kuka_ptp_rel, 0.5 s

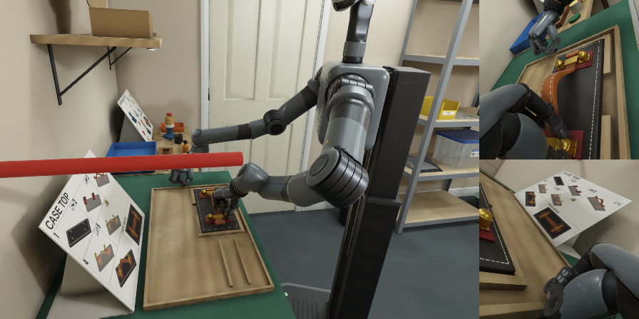R joints 40 10 -16 45 83 -56 -82, 651 -21 830, 13 40 -91, 29 86 42, 0, tips 36 61 82, 22 22 100, 6 44 75, -13 40 67. L joints 10 73 -64 127 1 -35 60, 403 168 865, 4 -2 -100, -87 50 -4, 2, tips 13 -34 123, 25 -59 125, 6 -44 64, -13 -42 57. Torso joints 756. Base. Camera 216 1037 1440, 16 -91 -38, -98 -19 5

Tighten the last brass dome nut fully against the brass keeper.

R: PTP_REL {A1 0.04, A2 0.00, A3 0.03, A4 -0.09, A5 0.04, A6 -0.02, A7 -0.07}
R: GRIP(2.3)
L: PTP_REL {A1 7.76, A2 3.81, A3 -6.18, A4 -1.05, A5 8.78, A6 9.35, A7 -11.62}
L: GRIP(0.0)
L: SET_thumb({thumb_x 1.3, thumb_y -0.2, thumb_z 0.8})
L: SET_middle({middle_x 0.0, middle_y -1.0, middle_z -0.8})
L: SET_ring({ring_x -0.2, ring_y -1.3, ring_z -1.0})
